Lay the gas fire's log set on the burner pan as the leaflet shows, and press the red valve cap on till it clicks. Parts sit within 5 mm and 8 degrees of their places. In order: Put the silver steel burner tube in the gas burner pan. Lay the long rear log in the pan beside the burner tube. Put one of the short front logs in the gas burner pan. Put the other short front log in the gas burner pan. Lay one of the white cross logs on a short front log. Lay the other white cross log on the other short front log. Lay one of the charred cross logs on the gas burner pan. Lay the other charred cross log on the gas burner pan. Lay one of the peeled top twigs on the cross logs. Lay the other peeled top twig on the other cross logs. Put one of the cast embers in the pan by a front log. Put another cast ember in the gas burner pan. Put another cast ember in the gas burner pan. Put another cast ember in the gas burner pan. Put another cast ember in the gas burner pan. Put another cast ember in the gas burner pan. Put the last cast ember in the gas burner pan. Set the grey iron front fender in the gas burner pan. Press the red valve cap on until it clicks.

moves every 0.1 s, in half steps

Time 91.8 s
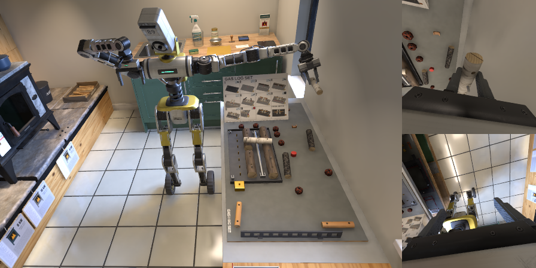C537 R395656573500600500400500504110e332613607 L649688599529588462595468497033e566655642

B569500501
B567500501
B563500501
B558500502
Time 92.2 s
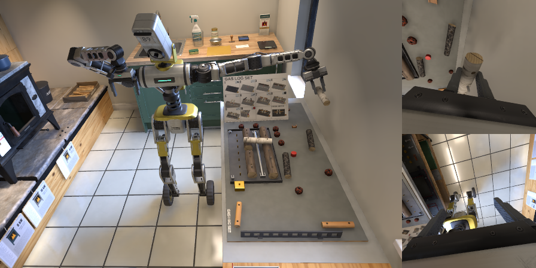C537 R394656544500600500400500504110e331613578 L648688571529588462595468498033e565655614

B551501501
B544500501
B536500501
B527500501
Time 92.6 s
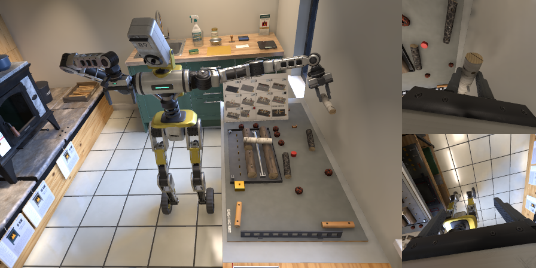C537 R394656525500600500400500503110e331613558 L647688552529588462595468498033e564655595

B517500500
B507500500
hold
hold
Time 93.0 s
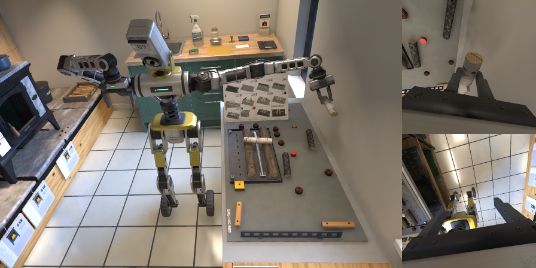C537 R394656520500600500400500503110e331613554 L647688548529588462595468498033e564655591

hold
hold
hold
R500508500e500508500 L500506500e500508500
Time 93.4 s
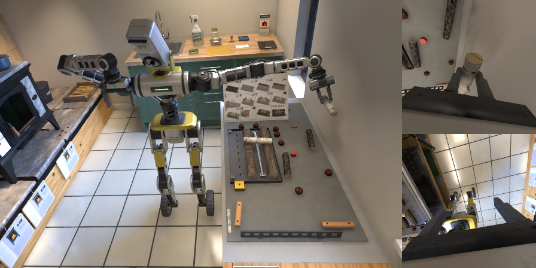C537 R394656521500600500400500503110e331613554 L647688548529588462595468498033e564655591

R500522500e500522500 L500520500e500522500
R500538500e500536500 L500538500e499536502
R500548500e498544499 L500550500e500544504
R500552500e496546498 L499550502e499546506
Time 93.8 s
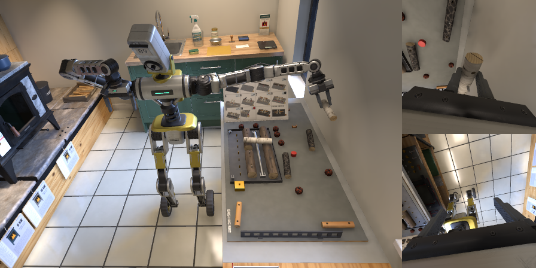C537 R394663520500600500400500503110e331620554 L647695548529588462595468498033e564662591

R500548500e498544499 L499546502e500544504
R500542500e500542500 L500542500e499542502
R500540500e500542500 L500538500e500540500
R500538500e500542500 L498536499e500540500
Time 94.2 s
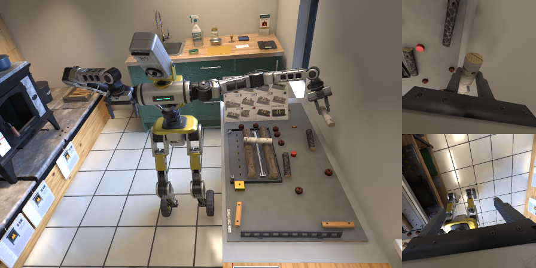C537 R394673520500600500400500503110e331629553 L647705548529588462595468498033e564671591

R498536499e502540501 L498536499e501542498
R498528499e503538504 L500528500e500538496
R500514500 L500514500e499522497
hold
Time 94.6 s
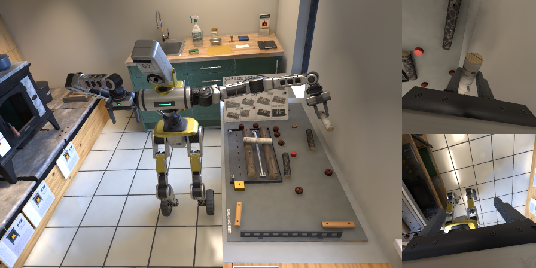C537 R394679520500600500400500503110e331637554 L647711548529588462595468498033e564678591

hold
hold
hold
L486502496502506501500
